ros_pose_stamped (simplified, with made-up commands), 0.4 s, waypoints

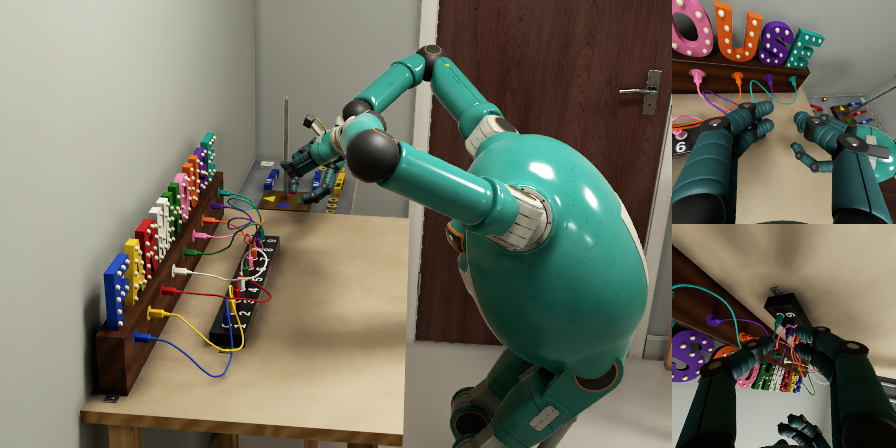R 529 -138 976, 51 50 -70, -85 43 -31, 22, tips 0 -20 146, 12 20 147, -12 19 147. L 536 -48 1084, 73 -46 -51, -33 -88 34, 22, tips 0 20 145, 12 -19 147, -12 -19 147. Base. Camera 287 1865 1744, 7 -92 -39, -100 -9 3
right_pose: {position: {x: 0.5288, y: -0.1378, z: 0.9760}, orientation: {x: -0.530, y: 0.754, z: 0.064, w: 0.383}}
right_gripper: {position: 0.0224}
right_thumb: {thumb_x: 0.0000, thumb_y: -0.0201, thumb_z: 0.1456}
right_index: {index_x: 0.0115, index_y: 0.0197, index_z: 0.1468}
right_middle: {middle_x: -0.0115, middle_y: 0.0191, middle_z: 0.1469}
left_pose: {position: {x: 0.5359, y: -0.0478, z: 1.0839}, orientation: {x: 0.866, y: -0.070, z: 0.438, w: 0.233}}
left_gripper: {position: 0.0220}
left_thumb: {thumb_x: 0.0000, thumb_y: 0.0199, thumb_z: 0.1453}
left_index: {index_x: 0.0115, index_y: -0.0195, index_z: 0.1469}
left_middle: {middle_x: -0.0115, middle_y: -0.0190, middle_z: 0.1468}
base: {forward: 0.0000, left: 0.0000, turn_left: 0.000}

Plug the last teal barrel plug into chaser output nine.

right_pose: {position: {x: 0.4948, y: -0.1609, z: 0.9820}, orientation: {x: -0.532, y: 0.753, z: 0.062, w: 0.382}}
right_gripper: {position: 0.0232}
right_thumb: {thumb_x: 0.0000, thumb_y: -0.0196, thumb_z: 0.1456}
right_index: {index_x: 0.0115, index_y: 0.0203, index_z: 0.1469}
right_middle: {middle_x: -0.0115, middle_y: 0.0190, middle_z: 0.1470}
left_pose: {position: {x: 0.5006, y: -0.0350, z: 1.0839}, orientation: {x: 0.867, y: -0.070, z: 0.436, w: 0.231}}
left_gripper: {position: 0.0224}
left_thumb: {thumb_x: 0.0000, thumb_y: 0.0193, thumb_z: 0.1451}
left_index: {index_x: 0.0115, index_y: -0.0193, index_z: 0.1469}
left_middle: {middle_x: -0.0115, middle_y: -0.0191, middle_z: 0.1469}
base: {forward: 0.0003, left: 0.0000, turn_left: 0.000}
